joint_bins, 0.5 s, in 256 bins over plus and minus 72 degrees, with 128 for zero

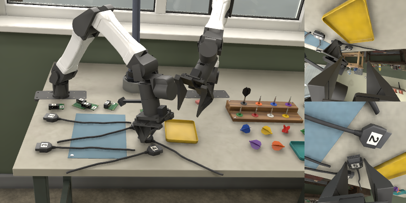R joints 43 32 87 44 88 -6, 379 -7 814, 20 22 -96, -76 65 -1, 48. L joints 24 -15 133 16 77 -14, 360 135 901, 55 -49 -68, 68 73 2, 69. Camera 1352 -203 1500, -86 18 -49, 16 98 8

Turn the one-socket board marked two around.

128 126 127 132 128 128 235 128 128 128 128 128 128 235
